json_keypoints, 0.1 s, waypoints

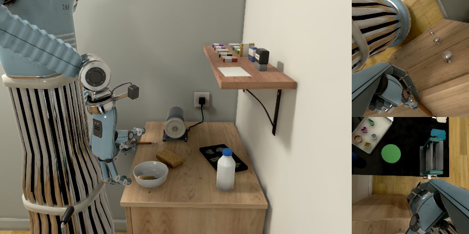R 419 -272 257, 41 77 -50, -23 -44 -87, 108, tips 16 23 127, 26 156 127, 7 155 128, -9 63 71, -21 61 63. L 222 246 9, 98 21 -7, 0 32 95, 3, tips 16 -77 127, 26 -98 127, 7 -95 127, -10 -64 61, -21 -61 54. Camera 655 -858 616, -19 91 -38, 98 20 -1
{"right": {"points": [370.7, -364.0, 317.5, 434.2, -243.8, 312.9, 404.4, -300.5, 202.1], "thumb": [16.3, 22.5, 126.7], "index": [25.8, 155.5, 127.4], "middle": [6.6, 155.5, 127.5], "ring": [-9.2, 63.3, 71.4], "little": [-20.9, 60.9, 62.6]}, "left": {"points": [105.3, 221.3, 16.9, 222.4, 249.8, 19.7, 222.5, 242.4, -1.9], "thumb": [16.3, -77.4, 126.5], "index": [25.8, -97.9, 127.3], "middle": [7.0, -95.3, 127.3], "ring": [-9.7, -64.1, 61.0], "little": [-21.4, -61.5, 53.7]}}

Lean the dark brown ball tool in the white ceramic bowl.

{"right": {"points": [371.0, -363.5, 318.0, 434.3, -243.2, 312.9, 404.8, -300.4, 202.3], "thumb": [16.5, 22.5, 126.7], "index": [25.7, 155.6, 127.4], "middle": [6.5, 154.7, 127.6], "ring": [-9.4, 63.5, 71.5], "little": [-20.6, 60.3, 61.5]}, "left": {"points": [106.2, 220.5, 21.0, 223.2, 249.0, 21.5, 223.1, 242.6, 2.6], "thumb": [16.2, -80.2, 125.6], "index": [24.7, -93.9, 126.3], "middle": [6.9, -94.2, 127.0], "ring": [-9.7, -64.1, 60.0], "little": [-20.4, -62.4, 52.7]}}
